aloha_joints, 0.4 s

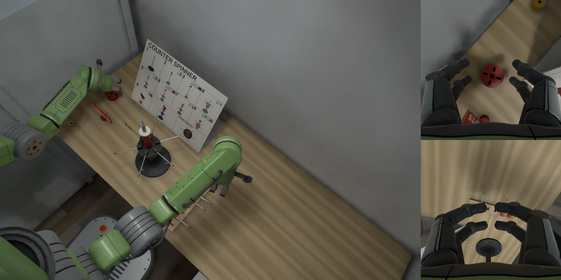R joints 15 -1 57 49 129 130 -73, 529 -339 987, 1 -8 -100, -98 -17 1, 11, tips 18 -14 131, 18 14 131, -18 14 130, -18 -14 130. L joints 8 12 25 52 146 73 -82, 651 330 887, 42 27 -87, 54 -84 0, 75, tips 18 46 147, 18 -46 147, -18 -46 147, -18 46 147. Torso joints 840. Base. Camera 224 -389 1938, 40 17 -90, 54 -84 8
[0.139, 0.206, 0.431, 0.914, 2.549, 1.271, -1.429, 0.60, 0.018, 0.046, 0.147, 0.018, -0.046, 0.147, -0.018, -0.046, 0.147, -0.018, 0.046, 0.147, 0.264, -0.021, 0.995, 0.863, 2.243, 2.265, -1.277, 0.09, 0.018, -0.014, 0.131, 0.018, 0.014, 0.131, -0.018, 0.014, 0.130, -0.018, -0.014, 0.130, 0.840, 0.000, 0.000, 0.000]

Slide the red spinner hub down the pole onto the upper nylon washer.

[0.139, 0.279, 0.346, 0.831, 2.572, 1.158, -1.364, 0.60, 0.018, 0.046, 0.147, 0.018, -0.046, 0.147, -0.018, -0.046, 0.147, -0.018, 0.046, 0.147, 0.264, -0.021, 0.995, 0.863, 2.243, 2.265, -1.277, 0.09, 0.018, -0.013, 0.131, 0.018, 0.014, 0.131, -0.018, 0.014, 0.130, -0.018, -0.014, 0.130, 0.840, 0.000, 0.000, 0.000]
